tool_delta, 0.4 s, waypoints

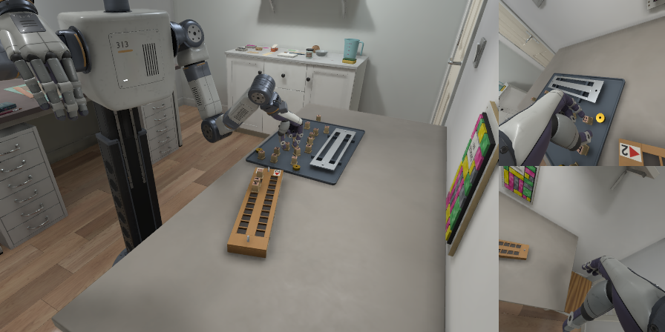R -312 173 511, 0 100 0, 73 0 -69, 96, tips 15 -12 123, 21 106 124, 4 106 125, -13 107 122, -28 104 102. L 139 470 955, -1 100 -1, -91 -1 -41, 16, tips 15 -26 125, 15 -69 125, 6 -44 74, -10 -40 66, -22 -39 59. Base. Camera 1434, 0 50 86, 100 -1 0

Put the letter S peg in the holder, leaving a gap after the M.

R501500500500500500500 L433384506501499447499t500500500i500500500m500500500r500500499l500500499 B500500500
